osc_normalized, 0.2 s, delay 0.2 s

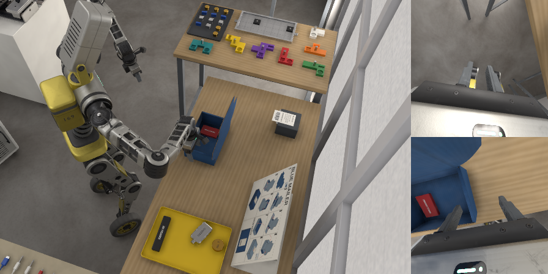R 382 -363 126, 11 -13 -98, -77 -64 0, 84. L 322 133 203, 17 0 -98, 1 -100 1, 30. Base. Camera -71 -1172 1579, 30 48 -82, 87 -50 3

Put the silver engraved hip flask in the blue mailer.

[-0.150, -0.288, -0.028, -0.009, 0.000, -0.368, -0.53, 0.000, 0.000, 0.000, 0.000, 0.000, 0.000, 0.45, 0.000, 0.000, 0.000]
